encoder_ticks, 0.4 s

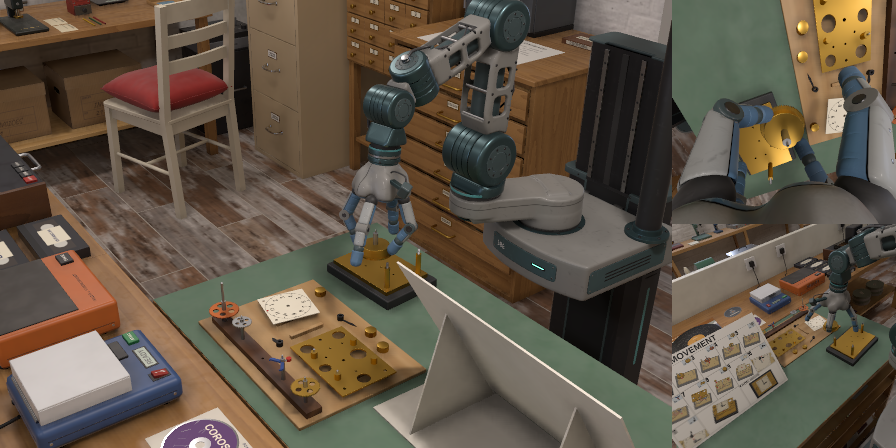R joints 23 -27 -12 131 -6 52 66, 498 -21 956, 15 8 -99, 55 -84 2, 47, tips 0 -33 157, 97 0 155, 0 34 157, -97 0 156. Torso joints 544. Base. Camera 1292 1094 1725, -47 -75 -47, -84 54 -1
2309,1746,1909,3539,1976,2643,2795,47,0,-33,157,97,0,155,0,34,157,-97,0,156,544,0,0,2048

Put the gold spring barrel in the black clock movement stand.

2348,1696,1768,3669,1982,2662,2825,33,0,-21,153,97,0,155,0,16,150,-97,0,155,545,0,0,2048
